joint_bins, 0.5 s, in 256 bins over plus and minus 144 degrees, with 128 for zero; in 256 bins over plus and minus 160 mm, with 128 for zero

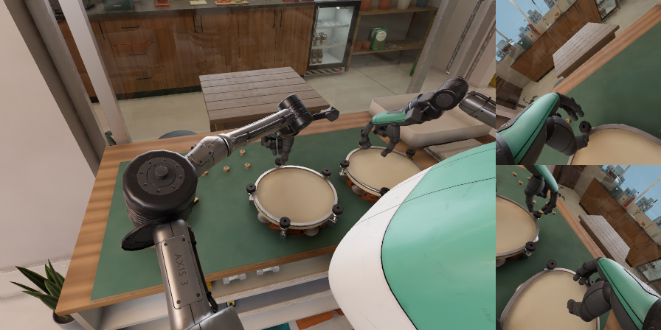R joints 117 66 -82 99 90 -68 8, 630 -269 122, -1 -1 -100, 90 43 -1, 36, tips 15 21 124, 24 73 126, 7 72 125, -10 40 66, -22 39 60. L joints 129 17 -103 80 76 -70 68, 686 -3 99, 0 0 -100, -100 -2 0, 31, tips 15 -24 124, 24 -70 125, 6 -70 125, -10 -42 64, -21 -39 59. Torso joints 113. Base. Camera 112 214 569, 75 -16 -64, -22 -98 -1

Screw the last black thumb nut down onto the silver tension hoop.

128 128 128 128 128 128 128 96 128 128 128 128 128 128 128 128 128 128 128 128 128 128 128 128 118 127 117 129 114 147 84 128 128 128 128 128 128 128 128 128 128 129 129 128 128 128 128 128 128 128
